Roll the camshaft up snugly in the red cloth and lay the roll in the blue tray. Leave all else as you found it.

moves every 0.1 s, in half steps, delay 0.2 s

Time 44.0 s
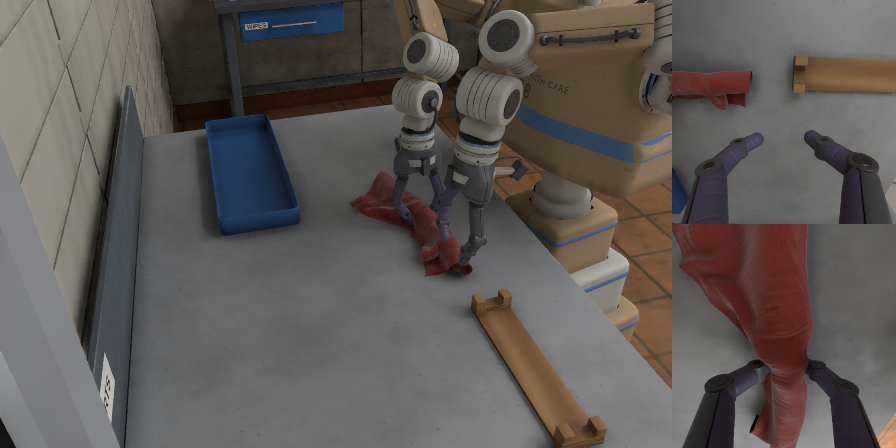C534 R533662497504599490595500531019t500483646i500518647e533567556 L539638439487599496529500404046t500532646i500469646e601556431

R484426518500500502500t500529484i500458474
R471442533498500504500t500532482i500455470
R453464553499502506500
R440478568499502510500
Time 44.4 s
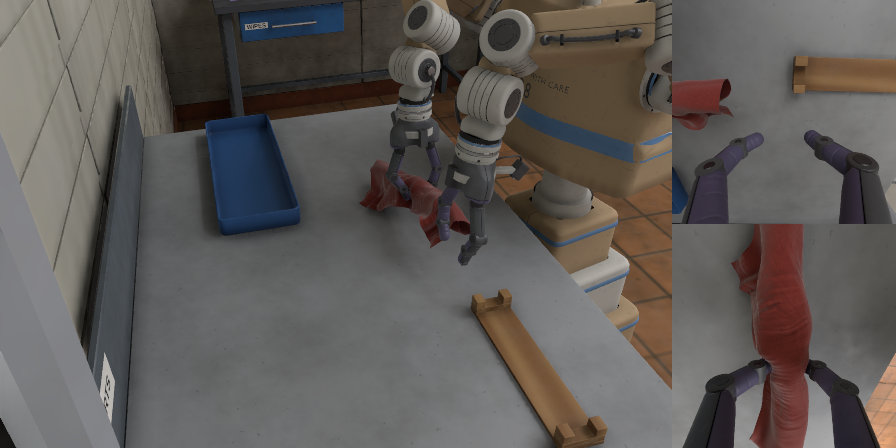C534 R529648500502599490595501531018t500484645i500519647e534559561 L539638439487599496529500404046t500532646i500469646e601556431

R437488576501502510500i500454470
R435490577501502510500
R435492577499504510500e479490558
R433490579499504510500e482492560
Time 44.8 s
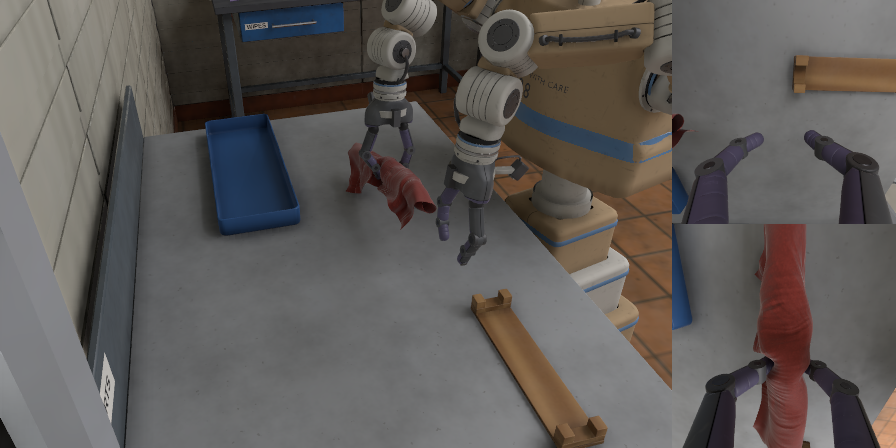C534 R515647515495599489595508529018t500484645i500519647e527555575 L539638439487599496529500404046t500532646i500469646e601556431

R435488579499502510500e476504563
R435490577499502510500
R435490577501504510500i500452468e478516560
R435488577501504510500e476524563
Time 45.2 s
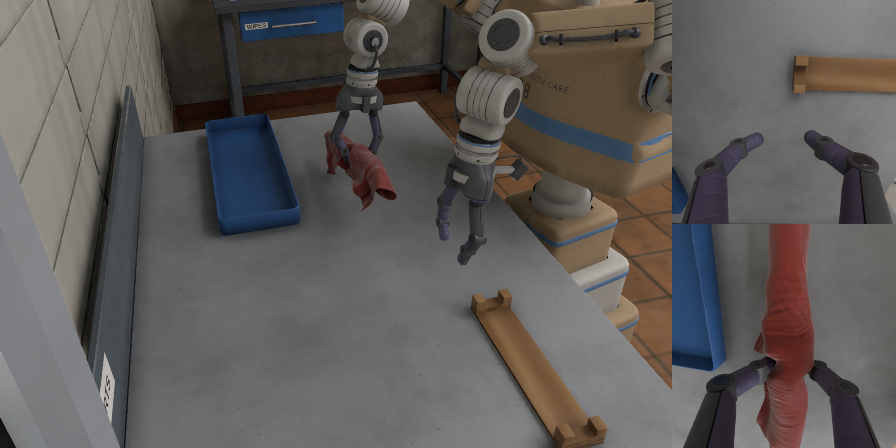C534 R500646532488599488595515527018t500485645i500520648e522555590 L539638439487599496529500404046t500532646i500469646e601556431

R435488577499502510500e480526562
R437488576499502510500e486524560
R441490572501504510500e489524551
R444488566501504510500e494518543
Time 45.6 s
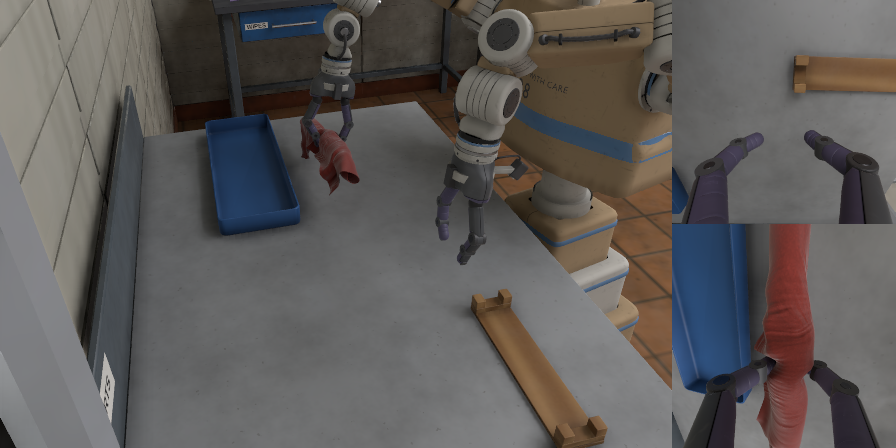C534 R485646549481597488594522525018t500485645i500520648e518560606 L539638439487599496529500404046t500532646i500469646e601556430

R457490552501502508500e497516532
R473490533501500506500e496516518
R489490515e497510506
R500488502e498502496
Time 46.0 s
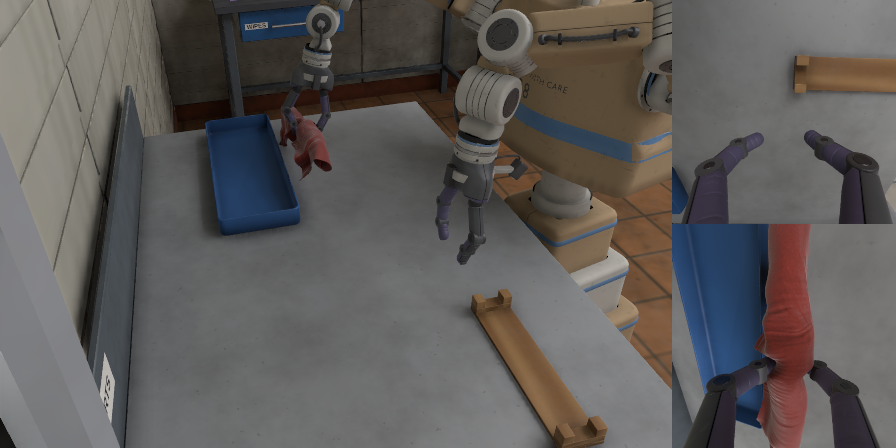C534 R474646561476596488594527523018t500485645i500520648e517565615 L539638439487599496529500404046t500532646i500469646e601556431

Re497500492
hold
R504492500
hold
